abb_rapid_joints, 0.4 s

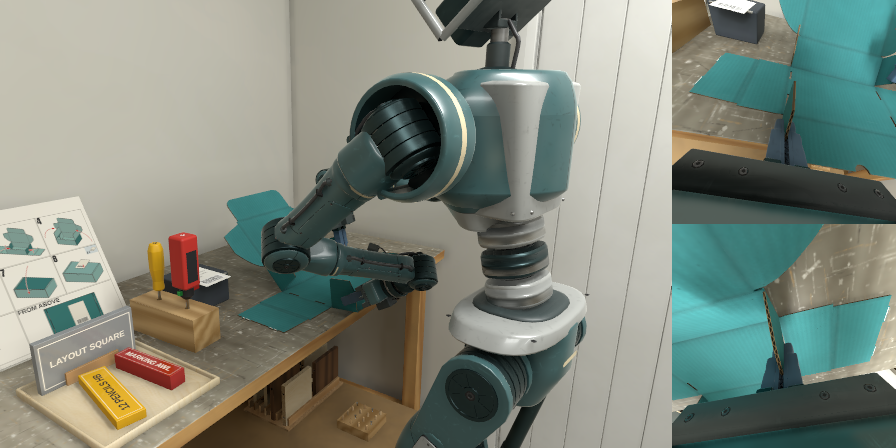R joints 56 12 -44 46 44 -103 13, 547 -194 55, -24 -4 -97, 13 -99 0, 2. L joints 51 7 -120 106 -7 -111 122, 340 14 34, 85 13 -51, 14 -99 -1, 2. Torso joints 441. Base. Camera -367 804 507, 66 -70 -27, -73 -69 0
T_ROB_R: MoveAbsJ [55.6,11.7,-43.7,46.1,43.7,-103.0,13.0], vmax, fine, tool0;
T_ROB_R: g_MoveTo 2.4;
T_ROB_L: MoveAbsJ [50.7,6.6,-120.0,106.3,-7.3,-110.8,122.0], vmax, fine, tool0;
T_ROB_L: g_MoveTo 2.2;
Set_torso [440.8];
Set_base [0.0,0.0,0.0];

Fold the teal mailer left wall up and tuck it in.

T_ROB_R: MoveAbsJ [51.0,15.3,-42.9,57.2,42.6,-101.7,18.0], vmax, fine, tool0;
T_ROB_R: g_MoveTo 0.0;
T_ROB_L: MoveAbsJ [54.9,13.1,-107.5,113.1,11.8,-101.7,114.7], vmax, fine, tool0;
T_ROB_L: g_MoveTo 1.0;
Set_torso [440.0];
Set_base [0.1,0.0,0.0];
